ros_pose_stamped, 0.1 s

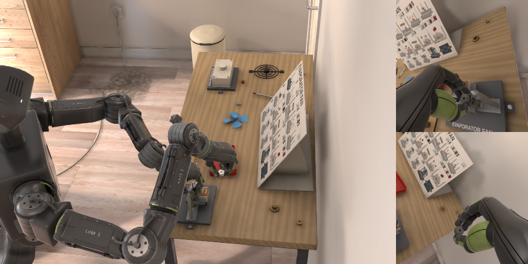R 554 -235 1148, 0 0 -100, 100 8 0, 11, tips 14 35 125, 24 61 125, 6 61 125, -10 43 56, -22 42 51. L 496 -104 956, 0 -1 -100, -100 0 0, 12, tips 13 -34 124, 24 -61 125, 7 -61 125, -10 -40 65, -21 -39 58. Base. Camera 192 -1201 2193, 23 72 -65, 93 -35 -7
right_pose: {position: {x: 0.5535, y: -0.2351, z: 1.1478}, orientation: {x: -0.677, y: -0.736, z: -0.002, w: 0.000}}
right_gripper: {position: 0.0111}
right_thumb: {thumb_x: 0.0141, thumb_y: 0.0346, thumb_z: 0.1245}
right_index: {index_x: 0.0235, index_y: 0.0609, index_z: 0.1252}
right_middle: {middle_x: 0.0057, middle_y: 0.0605, middle_z: 0.1250}
right_ring: {ring_x: -0.0099, ring_y: 0.0433, ring_z: 0.0555}
right_little: {little_x: -0.0220, little_y: 0.0422, little_z: 0.0508}
left_pose: {position: {x: 0.4956, y: -0.1042, z: 0.9563}, orientation: {x: 0.706, y: -0.708, z: 0.003, w: 0.001}}
left_gripper: {position: 0.0121}
left_thumb: {thumb_x: 0.0133, thumb_y: -0.0338, thumb_z: 0.1242}
left_index: {index_x: 0.0237, index_y: -0.0613, index_z: 0.1250}
left_middle: {middle_x: 0.0065, middle_y: -0.0606, middle_z: 0.1249}
left_ring: {ring_x: -0.0096, ring_y: -0.0404, ring_z: 0.0646}
left_little: {little_x: -0.0214, little_y: -0.0390, little_z: 0.0582}
base: {forward: 0.0000, left: 0.0000, turn_left: 0.000}

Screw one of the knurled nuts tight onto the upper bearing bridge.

right_pose: {position: {x: 0.5535, y: -0.2331, z: 1.1480}, orientation: {x: -0.676, y: -0.736, z: -0.002, w: 0.000}}
right_gripper: {position: 0.0000}
right_thumb: {thumb_x: 0.0147, thumb_y: 0.0446, thumb_z: 0.1216}
right_index: {index_x: 0.0224, index_y: 0.0552, index_z: 0.1234}
right_middle: {middle_x: 0.0057, middle_y: 0.0565, middle_z: 0.1235}
right_ring: {ring_x: -0.0100, ring_y: 0.0435, ring_z: 0.0554}
right_little: {little_x: -0.0216, little_y: 0.0423, little_z: 0.0508}
left_pose: {position: {x: 0.4967, y: -0.1027, z: 0.9571}, orientation: {x: 0.533, y: -0.846, z: 0.002, w: 0.002}}
left_gripper: {position: 0.0000}
left_thumb: {thumb_x: 0.0173, thumb_y: -0.0511, thumb_z: 0.1185}
left_index: {index_x: 0.0228, index_y: -0.0535, index_z: 0.1224}
left_middle: {middle_x: 0.0055, middle_y: -0.0529, middle_z: 0.1213}
left_ring: {ring_x: -0.0096, ring_y: -0.0404, ring_z: 0.0616}
left_little: {little_x: -0.0202, little_y: -0.0390, little_z: 0.0562}
base: {forward: 0.0002, left: 0.0001, turn_left: 0.000}
